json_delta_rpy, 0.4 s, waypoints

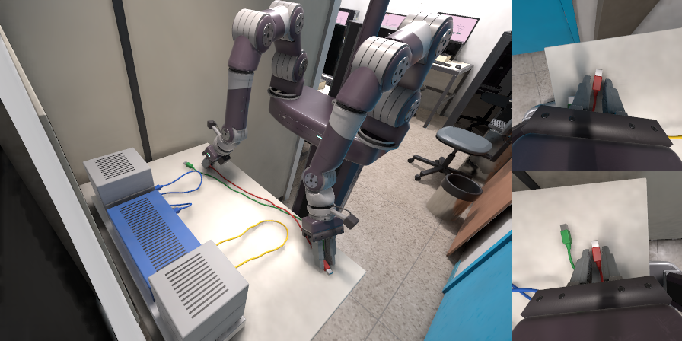R 372 -234 818, 8 -54 -84, -99 -14 0, 22. L 354 290 818, 17 49 -85, 94 -34 0, 25. Base. Camera 773 397 1377, -57 -54 -61, -74 66 11

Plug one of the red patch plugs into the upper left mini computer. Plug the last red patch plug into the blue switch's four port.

{"right": {"position": {"x": 0.6, "y": 1.2, "z": 4.9}, "rotation": {"roll": 0.1, "pitch": -0.2, "yaw": -0.1}, "grip": 0.01}, "left": {"position": {"x": 1.3, "y": -0.9, "z": 4.0}, "rotation": {"roll": 0.0, "pitch": -0.1, "yaw": 0.0}, "grip": 0.00}, "base": {"forward": -0.1, "left": 0.0, "turn_left": 0.0}}
